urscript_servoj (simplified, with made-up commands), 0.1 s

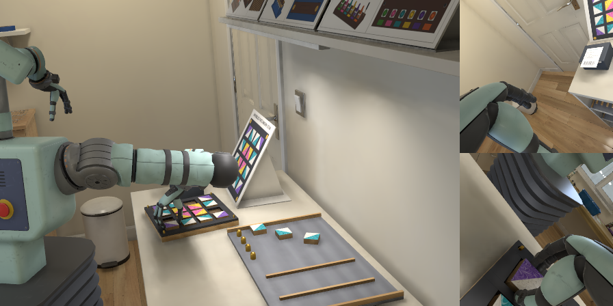R joints 45 72 -50 103 -95 95 58, 375 -274 37, 0 0 -100, -57 82 0, 35, tips 13 15 105, 18 63 105, 4 63 105. L joints 146 59 -97 118 126 -88 113, 402 54 379, 0 0 -100, -100 0 0, 81, tips 13 10 103, 18 -89 104, 3 -90 105. Torso joints 256. Base. Camera -1067 -868 717, 92 25 -29, 24 -97 -8
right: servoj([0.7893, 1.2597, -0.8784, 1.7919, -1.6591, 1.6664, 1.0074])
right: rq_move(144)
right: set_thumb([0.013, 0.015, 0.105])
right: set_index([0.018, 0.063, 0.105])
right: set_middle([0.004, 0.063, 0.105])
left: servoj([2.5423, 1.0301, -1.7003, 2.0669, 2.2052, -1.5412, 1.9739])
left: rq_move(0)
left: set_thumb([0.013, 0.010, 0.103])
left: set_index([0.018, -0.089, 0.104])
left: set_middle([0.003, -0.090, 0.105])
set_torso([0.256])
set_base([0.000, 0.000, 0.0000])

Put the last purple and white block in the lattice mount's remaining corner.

right: servoj([0.7879, 1.2603, -0.8783, 1.7924, -1.6590, 1.6652, 1.0071])
right: rq_move(189)
right: set_thumb([0.013, 0.019, 0.104])
right: set_index([0.018, 0.061, 0.105])
right: set_middle([0.004, 0.061, 0.105])
set_base([0.000, 0.000, 0.0002])
